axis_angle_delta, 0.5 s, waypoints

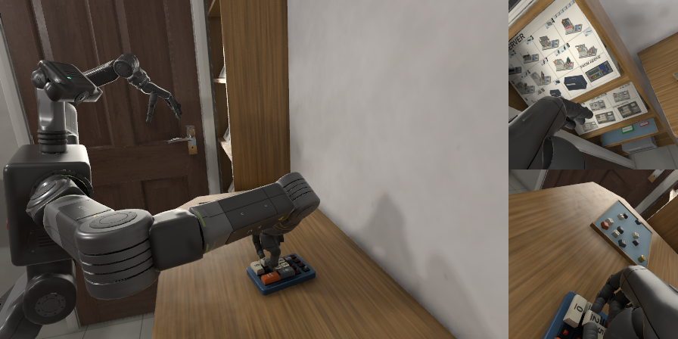R 430 -417 38, 0 0 -100, 9 100 0, 5, tips 18 32 107, 18 60 109, 7 45 63, -10 43 56, -22 42 51. L 406 273 310, 0 0 -100, -100 0 0, 96, tips 15 12 123, 21 -106 124, 4 -106 125, -13 -107 122, -28 -104 102. Base. Camera 118 -959 451, 46 84 -29, 87 -49 -5

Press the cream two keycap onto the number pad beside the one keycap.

right position: -0.1 -0.2 -0.9; rotation: 0.37 0.77 0.53 0.1; gripper: 0.1; thumb: 0.1 1.2 -0.6; index: 0.2 -1.0 -0.6; middle: 0.0 0.0 0.0; ring: 0.0 0.0 0.0; little: 0.0 0.0 0.0
left position: 0.0 0.0 0.0
base: 0.0 0.0 0.0
